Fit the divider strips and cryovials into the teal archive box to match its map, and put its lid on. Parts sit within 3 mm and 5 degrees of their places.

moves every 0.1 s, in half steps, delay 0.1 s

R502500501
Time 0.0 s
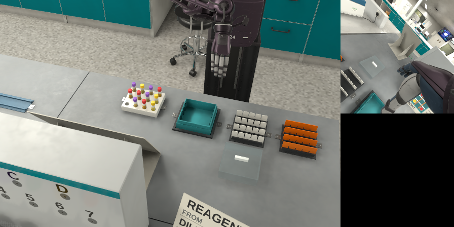C546 R543711515500600500488500401081t513490603i518589604m503590605r489590602l476588586e487660572

B498504500
B494514501
B488529501
B482542501
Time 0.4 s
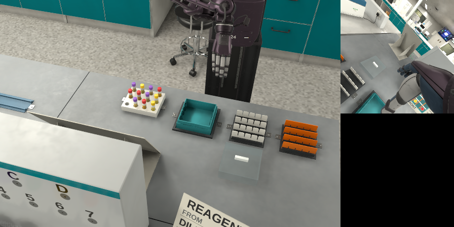C546 R546711515501600500488500401081t513490603i518589604m503590605r489590602l476588586e490660573

R514496504 B478551502
B476555503
B477555502
B478551502
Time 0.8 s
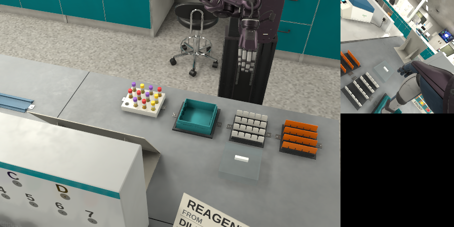C546 R571711522500600500489500401081t513490603i518589604m503590605r489590602l476588586e511660578

B482542501
B487530501
B494516501
hold
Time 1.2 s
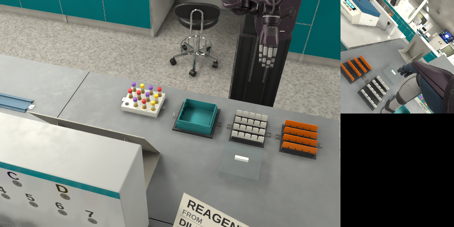C546 R588711527500600500489500401081t513490603i518589604m503590605r489590602l476588586e529660584

hold
hold
hold
hold
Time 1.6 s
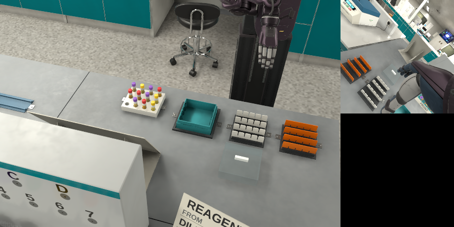C546 R586711527501600500489500401081t513490603i518589604m503590605r489590602l476588586e530660584

hold
Rr500497501
Ri501500500m501500500r500480500l501490505
Ri502500500r501451484l504464503
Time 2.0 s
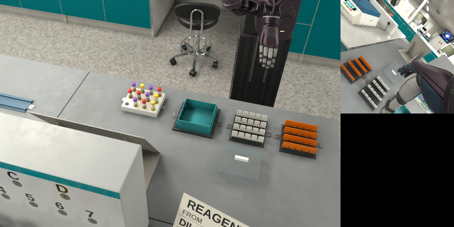C546 R587711527500600500489500401081t513490603i518589604m503590605r489588603l476588586e530660584

Rm502500500r502450462l506447484
Rr502468457l505458462
Rr501491473l502482463
Rl501498481
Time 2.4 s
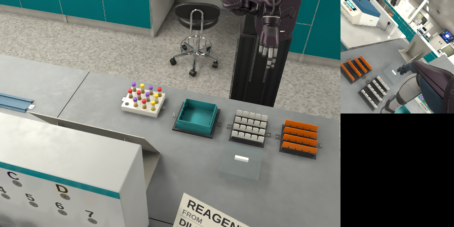C546 R587711527500600500489500401081t513490603i520589604m505590605r491533563l482532563e530660584

Rr500500498l500502495
R502510499t500508501i500490501m500492500r500501496l500501497
R499540498500502500500t500512501i500485501m500488500
R495574495500504500500t500513501i500487500m500488500r500500497
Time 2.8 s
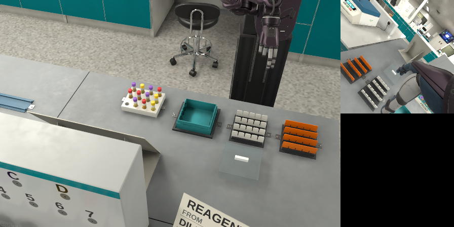C546 R587712527500600500489500401077t513494604i520583605m505585605r491534557l482533551e530661584

R492598494500508500500t500512500i500489500m500488500
R492610494500510500500t500512500i500488500m500488500e504536462
R494614493500510500500t500513500i500488500m500488500e508540456
R494616493499510502500t500512500i500488500m500488500e509550452
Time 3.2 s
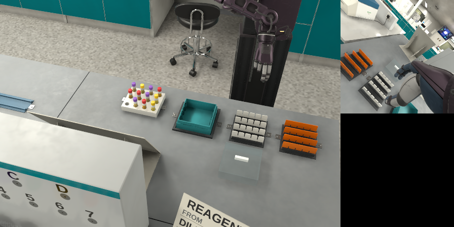C546 R585731525501600500484500401046t513509605i520566605m505569605r491534555l482533550e529667578

R492614494498512501500t500510500i500488500m500488500e509556452
R490616495500512500500t500510500i500495500m500488500e511560453
R492614494500512500500t500508500i500495500m500494500
R494610493498510501500t500504500m500496500
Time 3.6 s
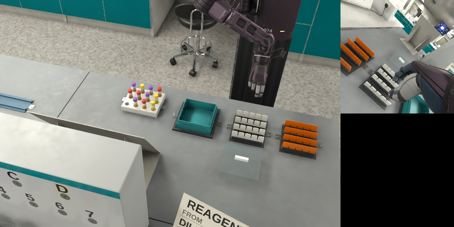C546 R583754524500600500476500403020t513522605i520555605m505555606r491534555l482533550e532677568

R497596497498508501500t500501499m500498499
R498576499t501507497i500495498m500495498r500500499l500500499
R500540500t500501500i500499500m500499500r500501500l501500500
R501514502i500501500m500501501r500500501
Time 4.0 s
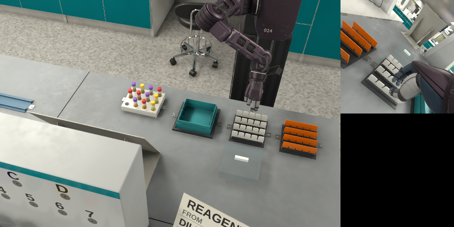C546 R582772523500600500472500404010t513528603i520550605m505550604r491534555l482533550e533690561

Rm500502501r500500501l500500501
hold
R502498501
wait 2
R504496501
hold
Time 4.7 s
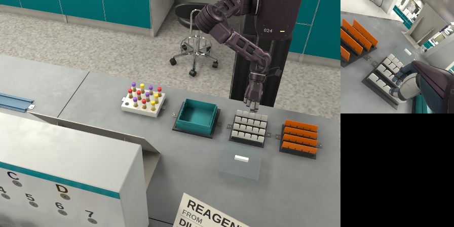C546 R582772523500600500472500404014t513526605i520552605m505552605r492534556l482533550e533692561

hold
hold
R498520501e503510495
R496540499e504524491
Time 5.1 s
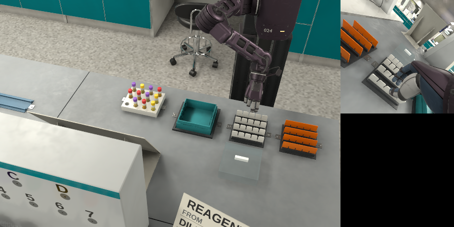C546 R582772523500600500472500404014t513526605i520552605m505552605r492534556l482533550e534691561

R496546499e504530491
R500536500
R501520502
R502506501500500500500
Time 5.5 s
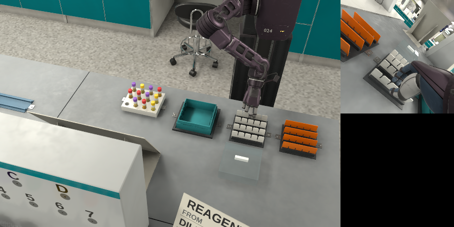C546 R581780522500600500472500404014t513526605i520552605m505552605r492534556l482533550e534696559

R501500502
hold
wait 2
Rt500506500i500496500m500495500
hold
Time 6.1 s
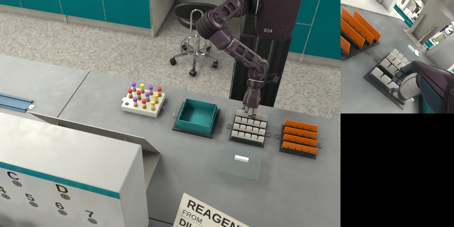C546 R581781522500600500472500404014t513526605i520552605m505552605r492534556l482533550e534697559

Ri500495500m500495500
Rt500505500i500495500m500494500
Rt500505500i500495500m500495500
Rt500505500i500495500m500496500
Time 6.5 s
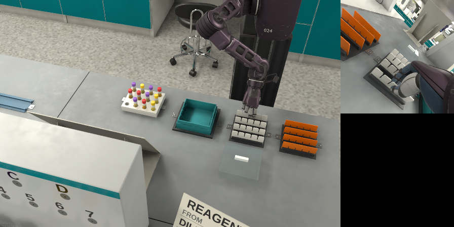C546 R581781522500600500472500404002t513532605i520547605m505546606r492534556l482533550e534697559

Rt500504498i500499499m500498498r500500499l500500499
R502500501t501508496i499498498m499496497r500500498l501500498
Rt501513494i498496497m499494496r500500497
Rt501512495l501500498
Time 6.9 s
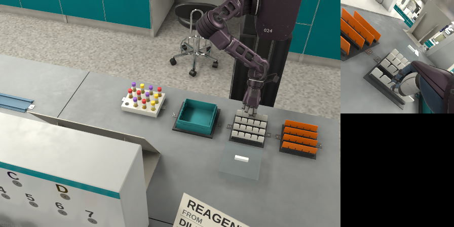C546 R581781522500600500472500404000t513533605i520545605m506545605r492534555l482533550e534697559

R502496501t501511496r500500498l500500498
R502480501t501510496r500500498
R501458502r500500498l500500498
R491432505e482450524
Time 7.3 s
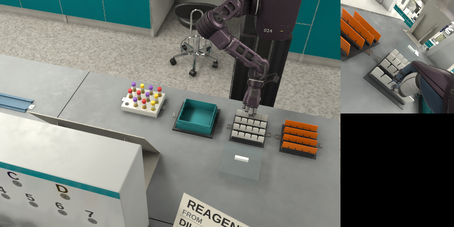C546 R581780522500600500472500404000t513534604i519545605m505544605r492534552l482533547e534696559

R473418508i500496499r500500498l501501498e470438540
R439434513499500502500e446452557
R410462520497500505500r500500498l500501498e415490574
R390488523497500505500e396534588
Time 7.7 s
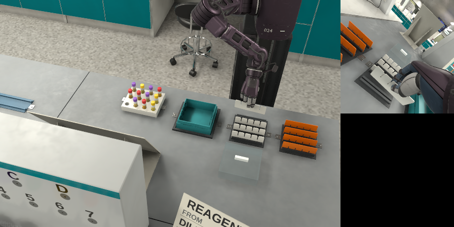C546 R576766523499600499472499404000t513534604i520545605m505544605r492533550l482534545e528686566

R386496524497500505500e394550601
R386500524497500505500i499495498r500501499l500501499e406562608
R388500524498500507500e420564612
R388500522498500507500e434564617
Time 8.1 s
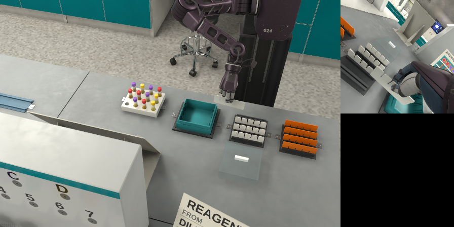C546 R554765528497600497472497404000t513534604i520545605m505544605r492534549l482535544e509694585

R392500521495500505500e450554614
R410502520497500505500r500501499e465542595
R434504515e481528566
R465508508e490522536
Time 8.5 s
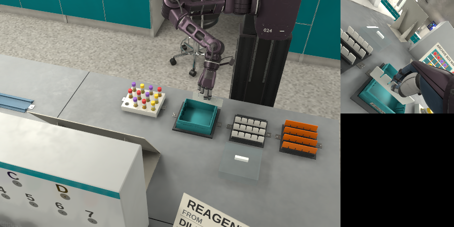C546 R532765532493600495472494404000t513534604i520545605m505544605r492535548l482535543e498705606

R486510502e496514516
R496508501e501502504
R500504500e499498502
R502500499498500501500
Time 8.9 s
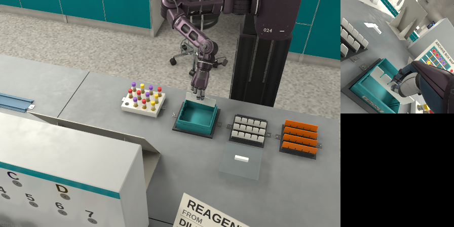C546 R527767533492600496472494404000t513534604i520545605m505544605r492535547l482535543e497708611

hold
hold
hold
R502500499501496502500
R501502498501492502500
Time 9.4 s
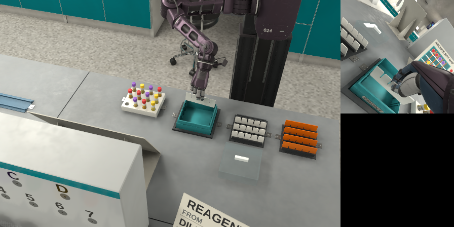C546 R527767533492600495472493404000t513534604i520545605m505544605r492535547l482535543e497708611

R501506498
R502510499
R502512501
R504512501
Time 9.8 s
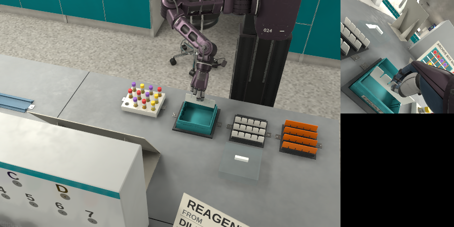C546 R527768533492600495476493403000t513534604i520545605m505544605r492535547l482535543e497708611

R504512499
R504512499
R504514499
R502518501499500498500
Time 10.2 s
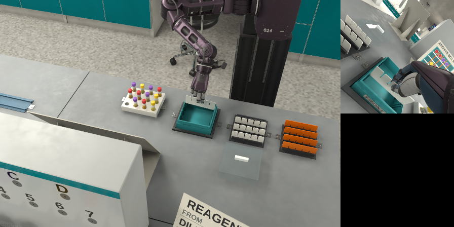C546 R527771533492600495476493403000t513534604i520545605m505544605r492535547l482535543e497708610

R499528502498498494500
R497536503498500492500
R496540501496500493500
R501538502498500494500
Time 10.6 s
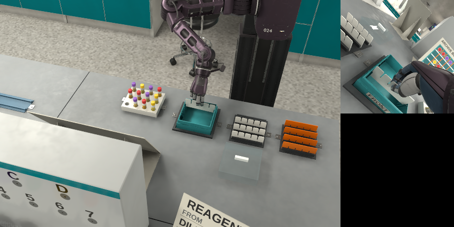C546 R527776533495600494476493403000t513534604i520545605m505544605r492535547l482535543e497710610

R501524502499500496500
R502510501
hold
hold
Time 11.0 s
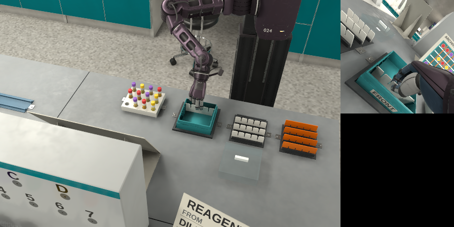C546 R527781533498600493476493403000t513534604i520545605m505544605r492535547l482535543e497711610

R502500499
Rt500505499i499497499m500497499
Rt500499500i500499500m500499500
Rt500498500i500502500m500502500
R502500499t500496500i500505500m500505500
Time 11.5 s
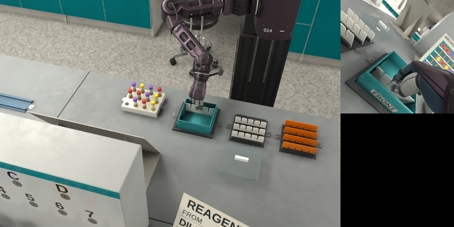C546 R527781533498600493476493403000t513533604i520545605m505544605r492535547l482535543e497711610

Rt500495500i500507500m500508500r500500501l500500501
Rt500495500m500506500l500498504
Rr500499505l500499503
Rr500499504l500498504
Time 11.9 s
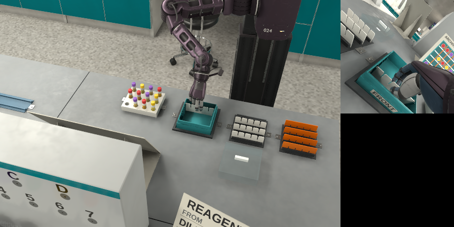C546 R527781533498600493476493403010t513529604i520551605m505551605r492535548l482535544e497712609

R502492501l501499503
R502482501t500498501r500500502
R512468497
R532454489r500500502l500500501
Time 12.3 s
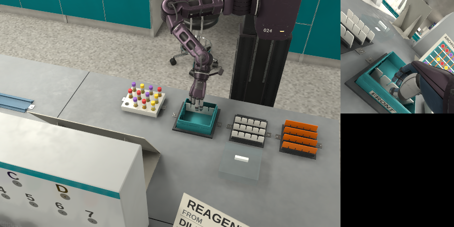C546 R527780533498600493476493403013t513527604i520552605m505552605r492534552l482533548e497711610

R558456477502502499500l500500501
R586472467504502499500r500500502l500500501
R603492460506502498500
R609500458506502498500e549486386
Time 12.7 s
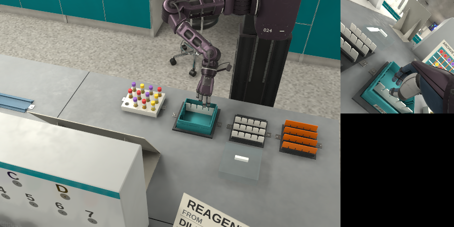C546 R536772529498600494475494403014t512526605i520552605m505552605r492534554l482533550e499709602

R609500458504502499500e556486390
R609498460504502499500e567490393
R609500460504502499500e572498402
R607500461504504499500e580498408
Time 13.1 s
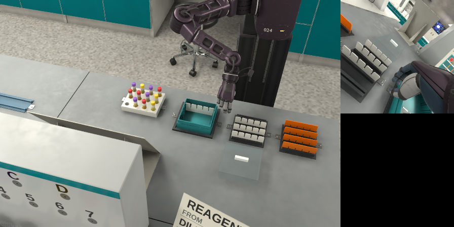C546 R557772521499600498474497404014t512526605i520552605m505552605r492534555l482533550e510706580

R596510464e579490421
R577526472502502499500e570498438
R549538482e545512462
R521538494e524520481
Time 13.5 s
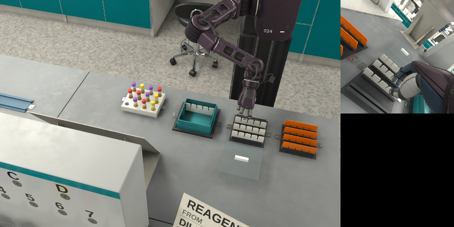C546 R576775514500600500472500404014t512526605i520552605m505552605r492534555l482533550e525706564

R506526500
R501514504
hold
hold
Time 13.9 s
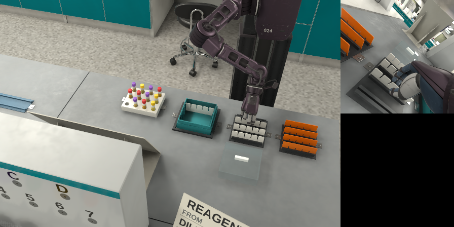C546 R578781513500600500471500404014t512526605i520552605m505552605r492534555l482533550e528709561

hold
Rt500507499i500496500m500495500
hold
Rt500506500i500495500m500495500
Rt500504500i500495500m500495500
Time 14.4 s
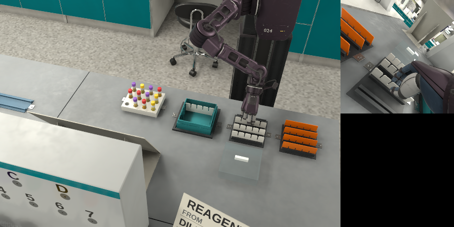C546 R578781513500600500472500404006t512530604i520550605m505549605r492534555l482533550e528709561

Rt500504500i500495500m500495500
Rt500504500i500495500m500495500
Rt500504499i499499500m500499499
Rt501509496i499498498m499497497r500500498l500500499
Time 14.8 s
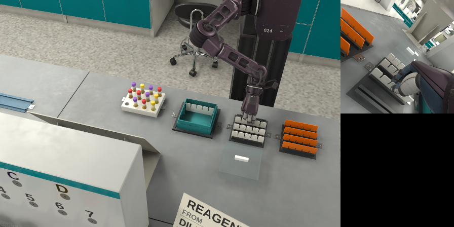C546 R578780513500600500472500404000t512533605i521545606m506545606r492534555l482533550e528709561

Rt502513494i498496497m499496496l500500498
Rm499495497r500500497l501500498
R502488501t501511496i499495498m500494497l501500498
R502470501r500500498l501500498
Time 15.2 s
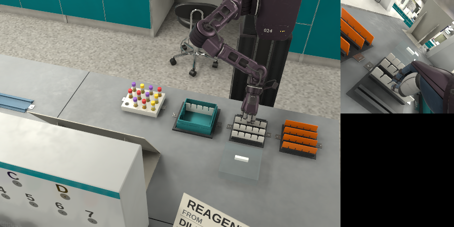C546 R578781513500600500472500404000t513535604i520545605m505545605r492534553l482533548e528709561

R497444503r499500498l500500498
R485422504e483440520
R458424512499500502500r500500498l500500498e467428537
R425448521497500505500e447452555
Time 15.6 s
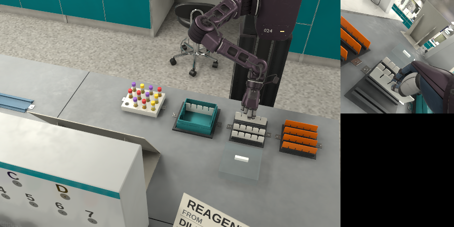C546 R577772513500600500472500404000t513535604i520545605m506545605r492534551l482533546e526703563

R400476529497500505500r500501498l500501498
R388494532497500505500
R386500531497500505500
R388500532498500507500t501510496r500501499l500501499
